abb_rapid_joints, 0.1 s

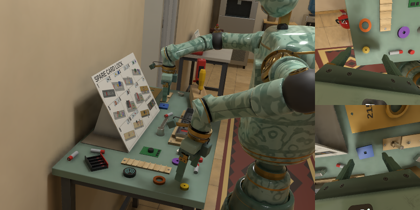R joints 88 42 -94 94 111 -96 77, 511 -221 59, 1 -1 -100, 9 -100 1, 83. L joints 35 103 -56 138 88 -64 45, 298 394 65, 15 -4 -99, -30 -95 -1, 92. Torso joints 323. Base. Camera 208 1251 613, 21 -90 -37, -96 -26 8
T_ROB_R: MoveAbsJ [88.3,42.0,-94.1,94.0,110.9,-96.2,77.2], vmax, fine, tool0;
T_ROB_R: g_MoveTo 82.8;
T_ROB_L: MoveAbsJ [34.6,102.9,-56.4,137.8,87.9,-63.6,44.6], vmax, fine, tool0;
T_ROB_L: g_MoveTo 91.9;
Set_torso [323.2];
Set_base [0.0,0.0,0.0];

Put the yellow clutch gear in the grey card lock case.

T_ROB_R: MoveAbsJ [87.7,41.6,-94.2,94.7,109.6,-95.6,77.5], vmax, fine, tool0;
T_ROB_R: g_MoveTo 66.6;
T_ROB_L: MoveAbsJ [34.2,103.1,-56.4,136.5,90.0,-61.9,31.5], vmax, fine, tool0;
T_ROB_L: g_MoveTo 67.7;
Set_base [0.0,0.2,0.0];
